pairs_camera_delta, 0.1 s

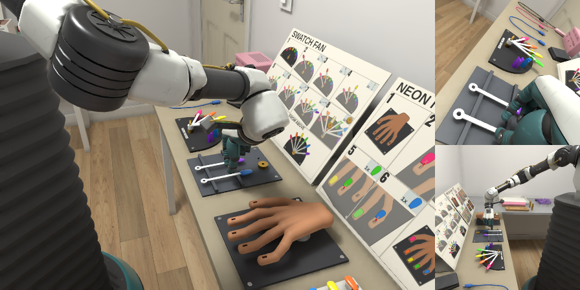R 28 48 804, -11 82 57, -23 -58 78, 3, tips 15 34 124, 15 61 126, 6 43 74, -10 40 66, -21 39 59. Base. Camera 1299, 0 -84 -54

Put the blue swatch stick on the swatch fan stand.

position x=+0 y=+0 z=+1 rotation rx=-0.2 ry=-0.2 rz=-0.1 grip=+1 thumb thumb_x=+0 thumb_y=+0 thumb_z=+0 index index_x=+1 index_y=-1 index_z=-1 middle middle_x=+0 middle_y=+0 middle_z=-1 ring ring_x=+0 ring_y=+0 ring_z=+0 little little_x=+1 little_y=+0 little_z=-1 | base forward=+0 left=+0 turn_left=+0.0
